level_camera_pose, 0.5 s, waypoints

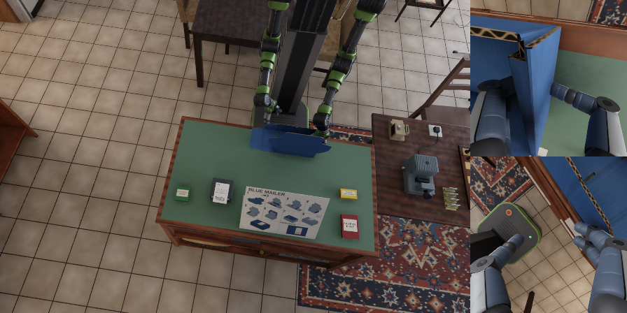R 328 1762 1101, 23 95 -19, -63 0 -77, 75, tips 0 -47 145, 12 46 147, -12 46 147. L 580 1788 935, -24 96 -13, 96 22 -14, 2, tips 0 8 124, 12 -11 128, -12 -11 129. Base. Camera 1797, 5 90 43, 100 -5 0
R582941525523595481437500423075t500500500i500500500m500500500 L645947484476596487596522486002t500500500i500500500m500500500 B500500500

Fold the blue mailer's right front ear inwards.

R590940507522595480444496417076m500499500 L645950484476596488596522486000t500487493i500514494m500515493
